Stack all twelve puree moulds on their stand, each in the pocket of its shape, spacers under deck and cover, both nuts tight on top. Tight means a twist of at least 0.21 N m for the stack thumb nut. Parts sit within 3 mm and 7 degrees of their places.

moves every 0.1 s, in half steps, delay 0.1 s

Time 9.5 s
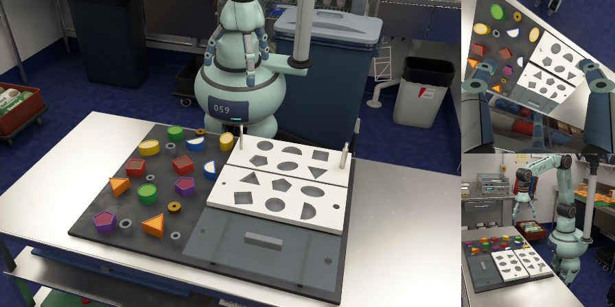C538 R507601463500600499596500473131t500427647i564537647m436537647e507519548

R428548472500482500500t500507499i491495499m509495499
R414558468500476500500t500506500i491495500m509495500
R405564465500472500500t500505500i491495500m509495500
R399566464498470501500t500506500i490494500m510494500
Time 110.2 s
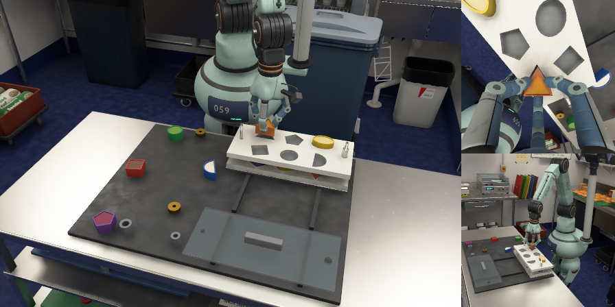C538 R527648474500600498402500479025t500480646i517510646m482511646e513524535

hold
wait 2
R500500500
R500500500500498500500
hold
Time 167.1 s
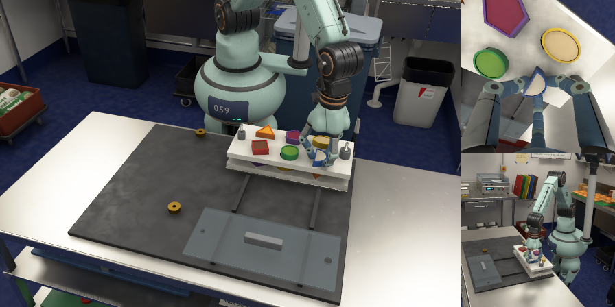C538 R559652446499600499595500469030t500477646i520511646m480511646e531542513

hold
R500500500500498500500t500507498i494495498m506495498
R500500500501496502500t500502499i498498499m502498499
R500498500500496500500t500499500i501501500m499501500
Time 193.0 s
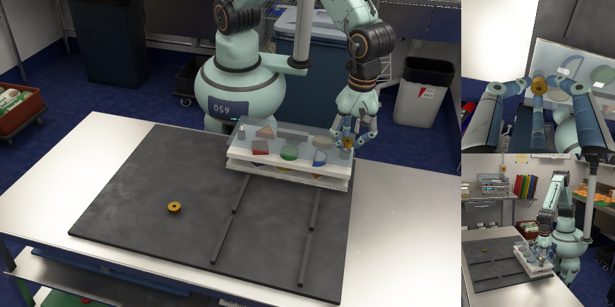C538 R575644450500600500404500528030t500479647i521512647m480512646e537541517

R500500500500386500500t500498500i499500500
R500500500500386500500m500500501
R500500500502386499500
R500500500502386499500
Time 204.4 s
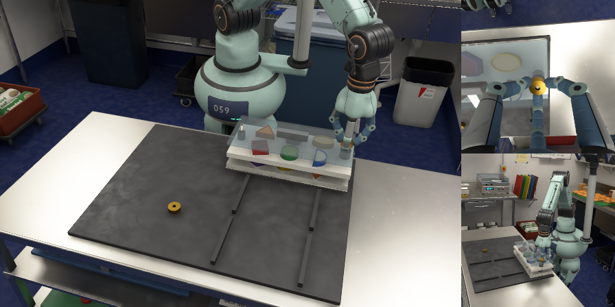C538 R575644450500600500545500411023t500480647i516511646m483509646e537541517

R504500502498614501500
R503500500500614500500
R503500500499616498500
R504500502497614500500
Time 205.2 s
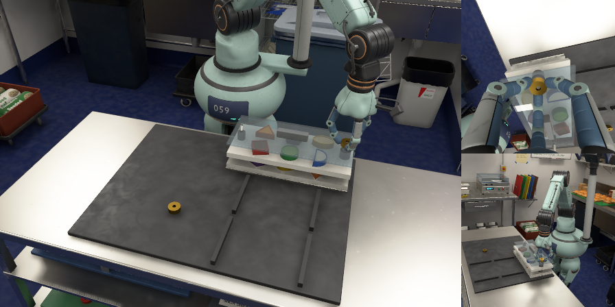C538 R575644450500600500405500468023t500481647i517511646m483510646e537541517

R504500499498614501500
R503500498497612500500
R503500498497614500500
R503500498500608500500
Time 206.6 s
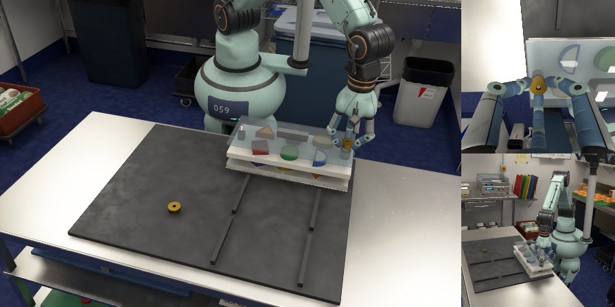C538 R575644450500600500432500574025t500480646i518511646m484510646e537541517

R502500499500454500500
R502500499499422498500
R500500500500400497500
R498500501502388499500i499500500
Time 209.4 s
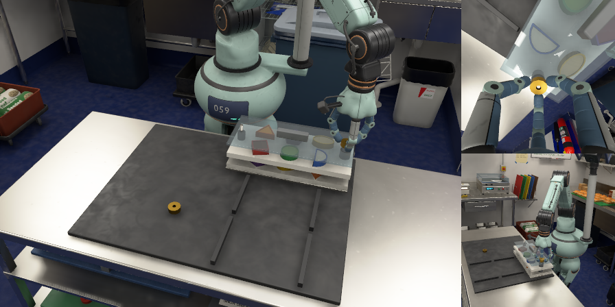C538 R575644450500600500488500599030t500477646i520512647m481512646e537541517

R500500500500476500500
Ri500499500
hold
Rt500504500i496497500m503498501
R500500500500502500500
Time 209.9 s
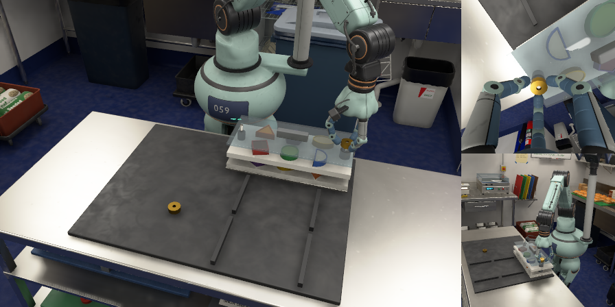C538 R575644450500600500478500598030t500477646i520512647m481512646e537541517

R500500500500506500500t500504500i499500500
R500500500500522500500t500499500i501500499m504497500
R501500502500546500500t500502499i496497498m503498498
R501502502500576500500t500506497i490494496m507495496
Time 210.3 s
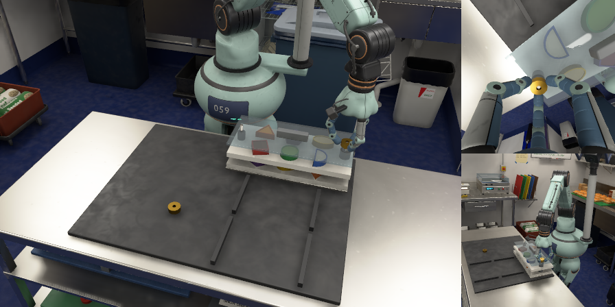C538 R575644450500600500496500600027t500479647i520511647m484511647e537541517

R500500500498600501500t500509497i487494495m509493495
R499500498498612501500t500509496
R500500500500616500500t500510496i488494495m509492495
R500500500500616500500t500511495i487493494m511491494
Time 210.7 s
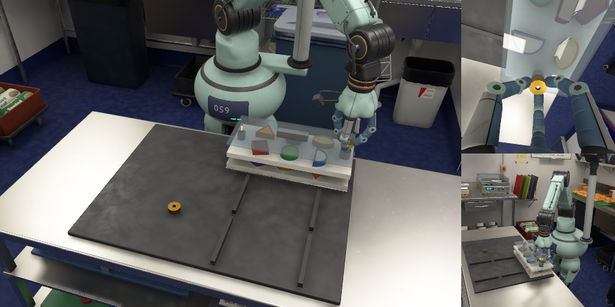C538 R575644450500600500568500573024t500480646i518510646m485510646e537541517

R500500500500614500500i487492494
R500500500498614501500
R500500500498616501500
R501500502500612500500
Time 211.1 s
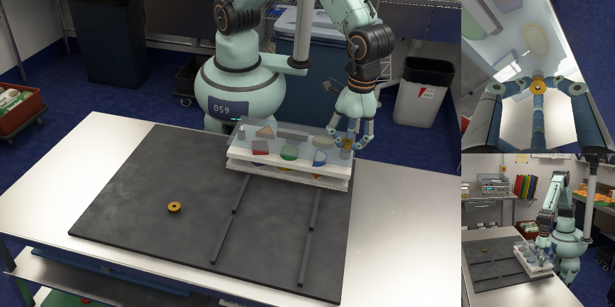C538 R575645450500600500600500496023t500480646i517510646m485510646e537541517

R501500502500614500500
R501500502500614500500
R501500502500614500500
R501500502500616500500
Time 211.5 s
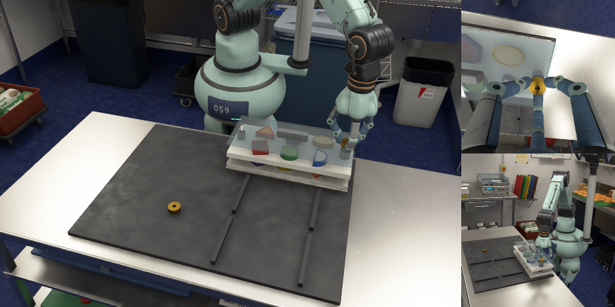C538 R575645450500600500562500422023t500479646i516510646m484509646e537541517

R501500502500612500500
R502500503500614500500t500512495i489492495m512491493
R502500503500616500500
R504500502500612500500
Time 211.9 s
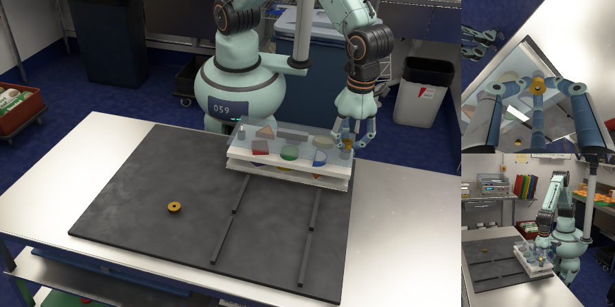C538 R575645450500600500482500402023t500480646i516511646m484510646e537541517

R504500502498614501500i490490494
R503500500498616501500
R503500500500614500500
R504500499500612500500
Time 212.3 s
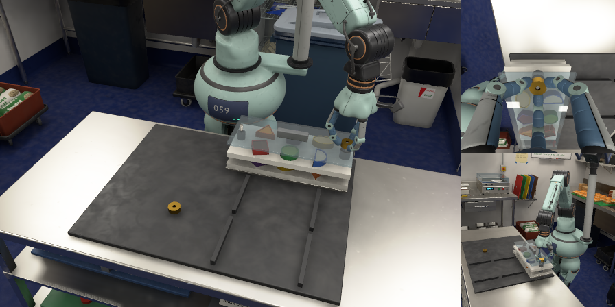C538 R575645450500600500414500449023t500480646i517510646m484510646e537541517

R504500499500614500500
R504500499498614501500
R504500499498612501500
R504500499498614501500
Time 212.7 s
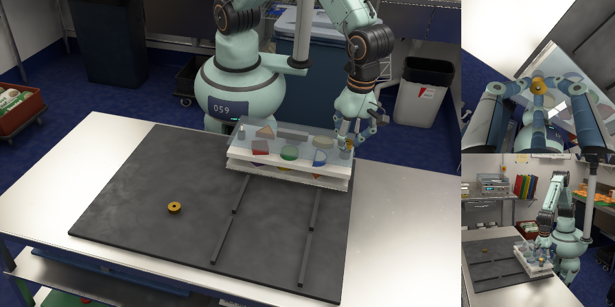C538 R575645450499600500405499530023t500481646i517511646m484510646e537541517

R503500498499608498500
R503500498499566498500
R502500499500524500500
hold
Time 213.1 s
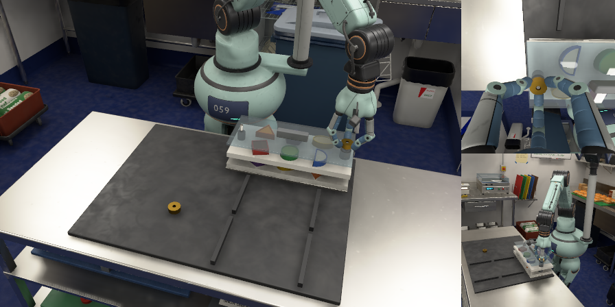C538 R575645450500600500433500574023t500480646i518510646m485510646e537541517

hold
Rt500508496i491492495m508492495
R503500498500494500500t500503499i497497499m503497499
R503500498500476500500t500499500i501501500m499501500
R502500499499452498500t500497500i503501500m497502500
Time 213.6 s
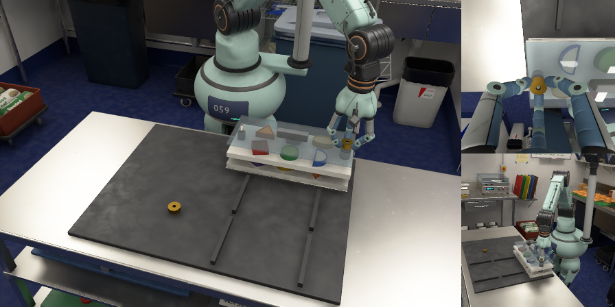C538 R575645450500600500430500572025t500480646i518511647m484511646e537541517

R502500499499420498500
R502500499500394500500
R500500500502384499500
R500500500502382499500
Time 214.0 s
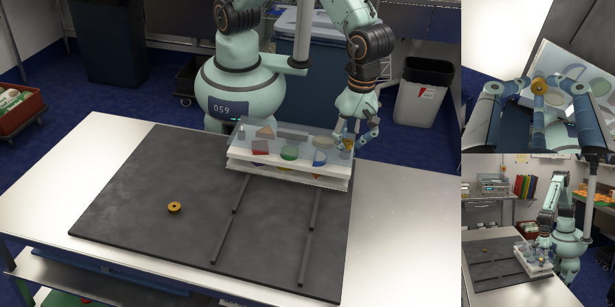C538 R575645450500600500401500516031t500477646i521512647m481512646e537541517

R499500498500380500500
R500500500500384500500
R500500500502382499500
R500500500502382499500m502499500
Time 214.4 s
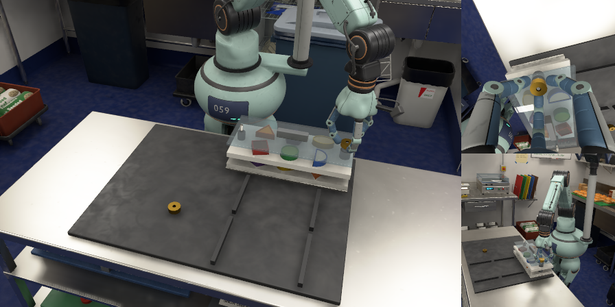C538 R575645450500600500425500434031t500477646i521512647m480513647e537541517

R500502500500382500500m502499499
R500500500500382500500
R500500500502382499500
R502500499502380499500
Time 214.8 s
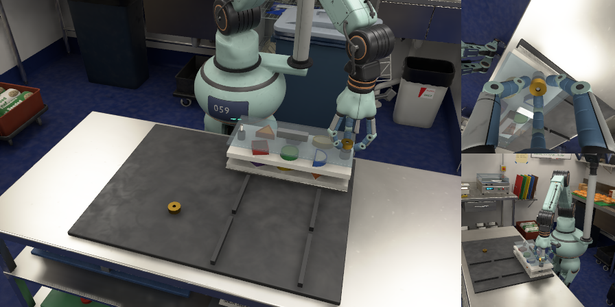C538 R575645450500600500504500400031t500477646i521512647m481512646e537541517

R500500500500382500500m502500500
R500500500500382500500
R500500500500382500500
R500500500502380499500
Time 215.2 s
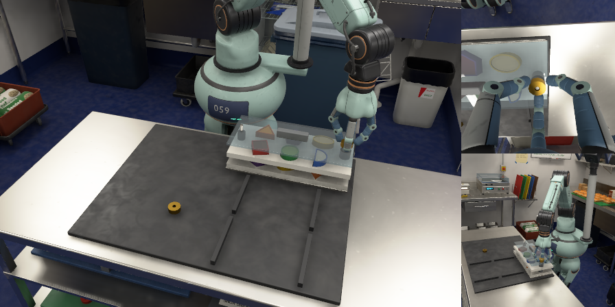C538 R575645450500600500580500440030t500477646i521512647m482512646e537541517

R500500500502382499500m499500500
R500500500500390500500t500501500
R500500500500432500500
R500500500500476500500m499500500
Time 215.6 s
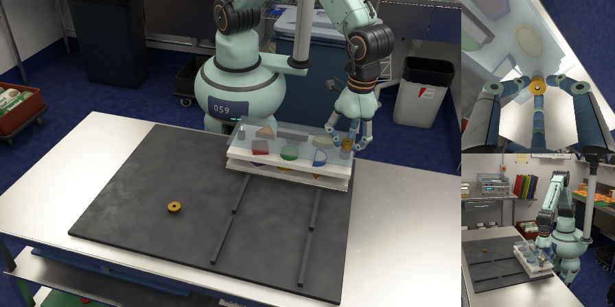C538 R575645450500600500598500517030t500477646i521512647m482512646e537541517

hold
hold
Rt500499500i495498500m503497500
R500500500500506500500
R500500500500522500500i495498500
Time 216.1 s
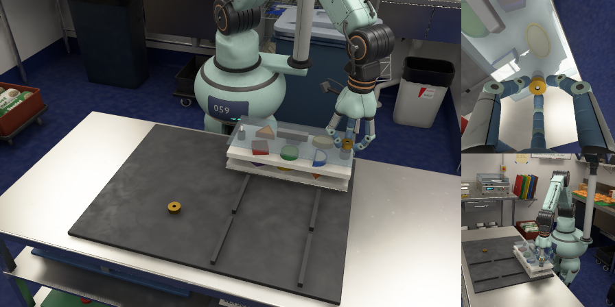C538 R575645450500600500598500521029t500477646i519511647m482511646e537541517

R500500500500544500500i500500499m504497500
R500500500500570500500t500507498i491495496m507495497
R500500500500590500500t500514494i482490490m517490490
R498502501498600501500t500521490i474486484m524484483
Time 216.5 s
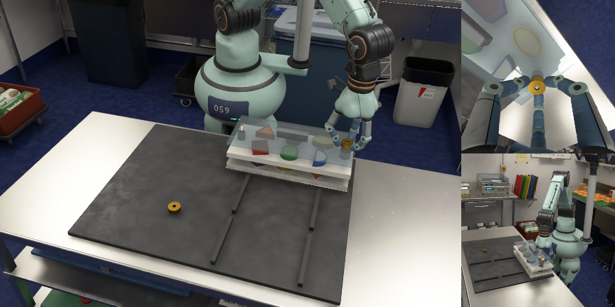C538 R575645450500600500596500472023t500478646i516509646m485511646e537541517

R498500501500600503500i476486484m524484483
R498500501500602500500
R498500501500602500500m523483483
R500500503500600500500
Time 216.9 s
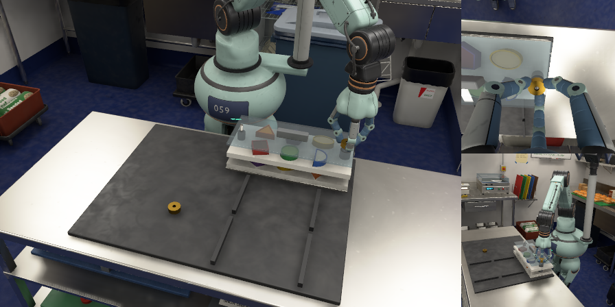C538 R575645450500600500558500418022t500479646i514509645m486511646e537541517

R500500503500602500500
R500500503500602500500
R501500504500602500500
R502500503500600500500
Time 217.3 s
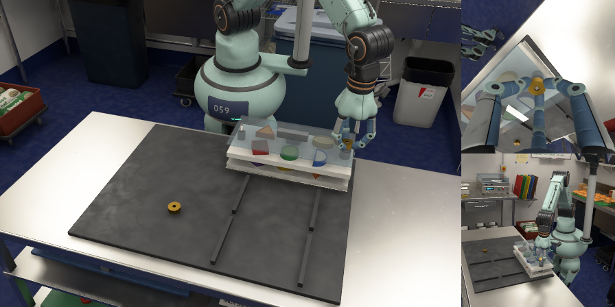C538 R575645450500600500476500403022t500479645i514509645m486511646e537541516

R502500503500600500500
R502500503500596500500
R505500504500590500500
R505500504500580500500
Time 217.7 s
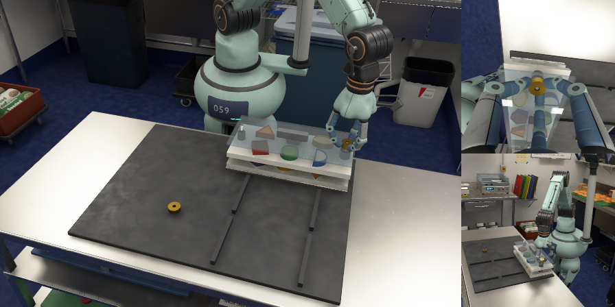C538 R575645450500600500424500435022t500479645i515509645m487512646e537541516

R504500502500570500500m520480484
R506498501500560500500
R507498500500550500500i473489484m516477485
R506500498500542500500
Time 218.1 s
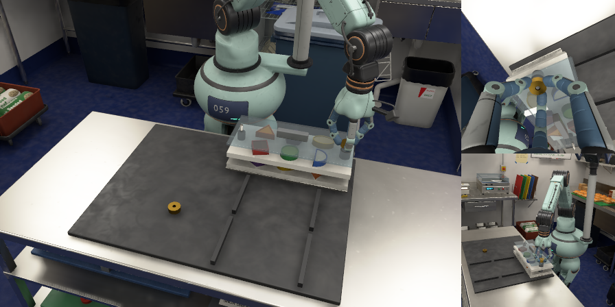C538 R574645450500600500402500479022t500480645i518507646m490514645e537541517

R506498498500534500500i472491484m515475485
R504498499500522500500
Ri473494485m514472484
R505498504
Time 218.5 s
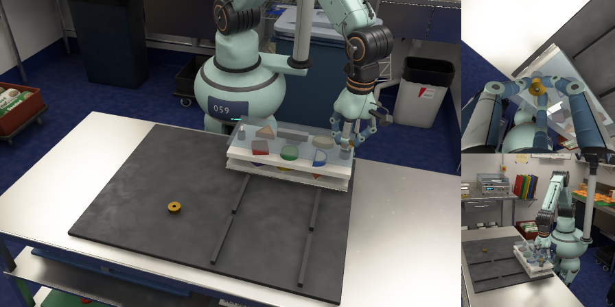C538 R574645450500600500400500500021t500480645i516504645m490516645e537541516

Ri473496486m514471484
R505498504500502500500
R505498504500518500500t500519490i473498485m513469483
R505498504500534500500
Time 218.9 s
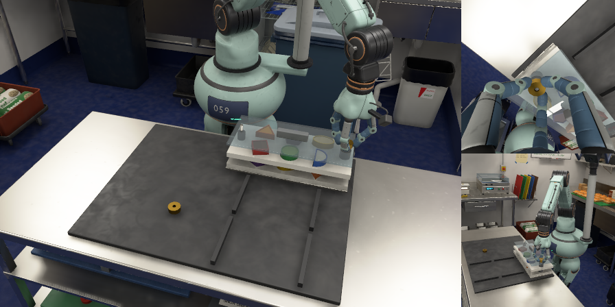C538 R574645450500600500400500508021t500480645i515504645m490516645e537541516

R506498505500526500500i473500486m512468483
R506498505500512500500
Ri473503487m511465483
hold
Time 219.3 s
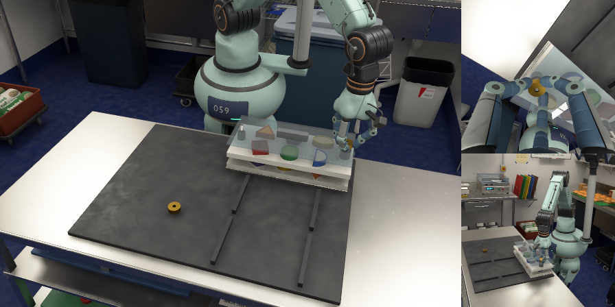C538 R574645449500600500401500516021t500480645i515503645m490517645e537541516

R506498505500504500500
R506498505500518500500t501518491i472505487
R506498505500532500500
R505498506500526500500t501518491i471506486
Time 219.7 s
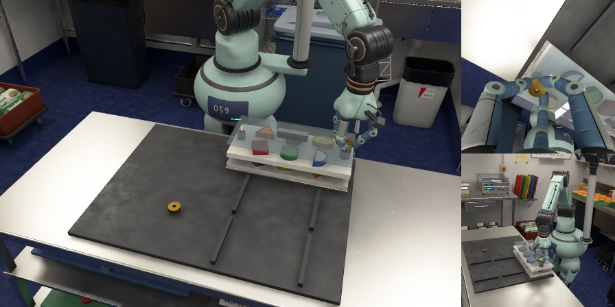C538 R575645449500600500404500528021t500481645i515503644m492519645e537541516

R505498506
hold
hold
R505498506500500500500t501509496i485499494m505480494
R505496506500498500500t500499500i499500500m501500500
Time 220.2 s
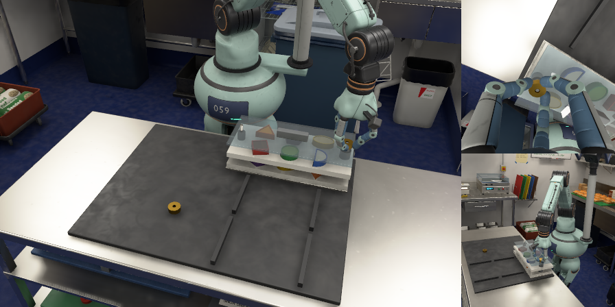C538 R575645449500600500405500531021t500482645i515503644m492519645e537541516

R505496506500498500500t500498500i502501500m498501500
R504494505500498500500t500496500i502503500m496502500
R502484503502496499500t500492501i506507500m489502501
R498472501502496499500t500493501i506509500m485497501
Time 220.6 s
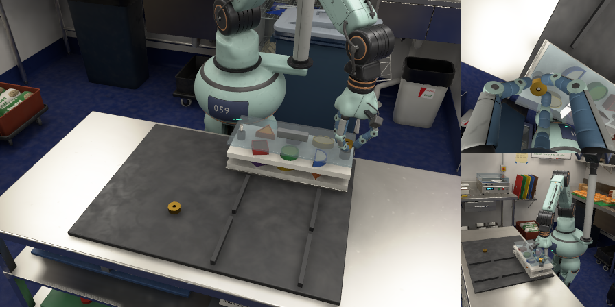C538 R575644450500600500404500529029t500478645i521504646m490522645e537541517

R481462495500490500500t500496501i506509500m488496501
R460458488500480500500t500498501i502506501m492494501
R436472479500460500500m497495501
R416490474500438500500m498497501
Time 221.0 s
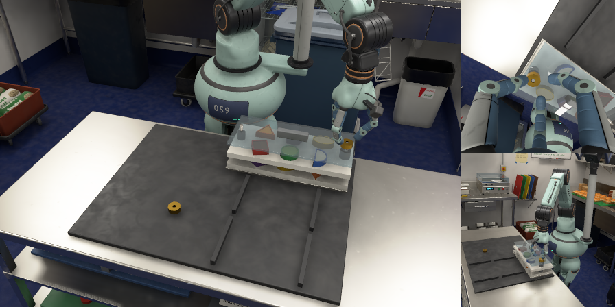C538 R569636448500600500401501517042t500472646i526514646m477517646e532537519

R404508470501426502500m499498500
R400516469501420502500
R399522467500418500500
R397524468500418500500
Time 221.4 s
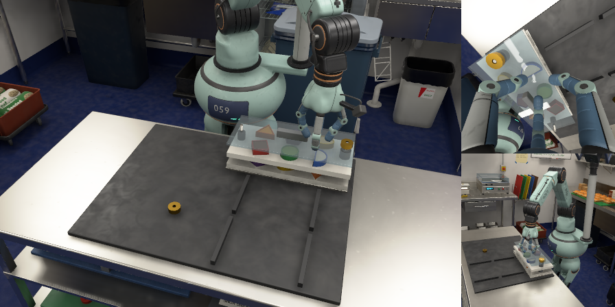C538 R548638442500600500407500462041t500472647i525514646m475514647e523538516

R401524470500420500500
R400526469500418500500
R400526469500418500500
R397526468500418500500
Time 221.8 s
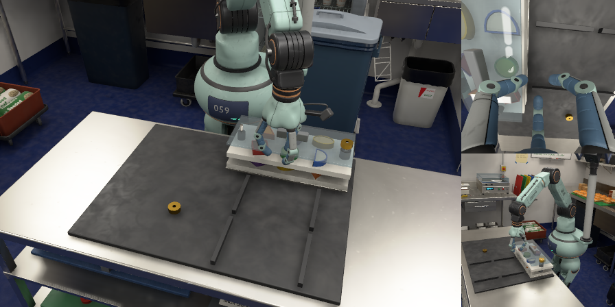C538 R526644435500600500445500416041t500472647i525514646m475514646e514541510

R400526469500418500500
R402526467500418500500
R400526469498418501500
R401526470498420501500
